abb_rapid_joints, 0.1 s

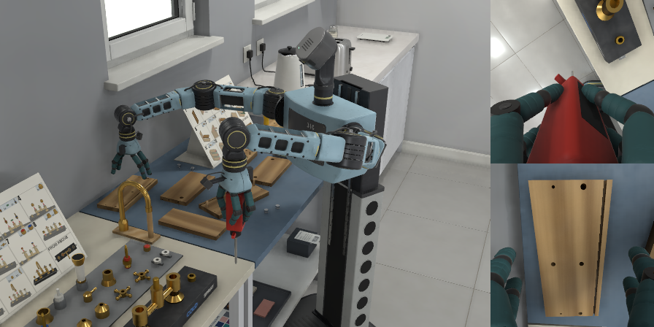R joints 94 57 -104 54 -81 83 49, 546 -495 905, 0 1 -100, -61 80 1, 112, tips 19 -66 131, 19 66 131, -19 66 131, -19 -66 131. L joints 118 37 -104 59 -73 104 -70, 569 299 1120, 0 0 -100, -1 -100 0, 17, tips 19 17 130, 19 -16 130, -19 -18 131, -19 19 130. Torso joints 670. Base. Camera 1219 1385 1869, -48 -77 -43, -85 53 0
T_ROB_R: MoveAbsJ [93.9,56.7,-104.1,53.8,-81.2,82.6,49.1], vmax, fine, tool0;
T_ROB_R: g_MoveTo 111.7;
T_ROB_R: Set_thumb [18.6,-66.1,131.0];
T_ROB_R: Set_index [18.6,66.0,131.2];
T_ROB_R: Set_middle [-18.6,65.9,131.1];
T_ROB_R: Set_ring [-18.6,-65.9,131.3];
T_ROB_L: MoveAbsJ [117.8,36.9,-104.5,58.6,-72.6,103.7,-69.6], vmax, fine, tool0;
T_ROB_L: g_MoveTo 16.6;
T_ROB_L: Set_thumb [18.6,16.7,129.6];
T_ROB_L: Set_index [18.6,-16.1,130.1];
T_ROB_L: Set_middle [-18.6,-18.3,130.5];
T_ROB_L: Set_ring [-18.6,18.9,130.4];
Set_torso [670.3];
Set_base [0.0,0.0,0.0];

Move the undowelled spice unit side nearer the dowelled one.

T_ROB_R: MoveAbsJ [92.3,56.7,-104.2,54.0,-81.4,80.5,49.2], vmax, fine, tool0;
T_ROB_R: Set_index [18.6,66.0,131.4];
T_ROB_R: Set_middle [-18.6,65.9,131.3];
T_ROB_R: Set_ring [-18.6,-65.8,131.3];
T_ROB_L: MoveAbsJ [117.9,36.9,-104.4,58.5,-72.6,103.8,-69.6], vmax, fine, tool0;
T_ROB_L: g_MoveTo 1.7;
T_ROB_L: Set_thumb [17.6,-7.1,117.9];
T_ROB_L: Set_index [20.6,22.8,104.1];
T_ROB_L: Set_middle [-16.6,22.7,102.5];
T_ROB_L: Set_ring [-16.6,-22.1,104.4];
Set_base [-0.1,0.1,0.0];
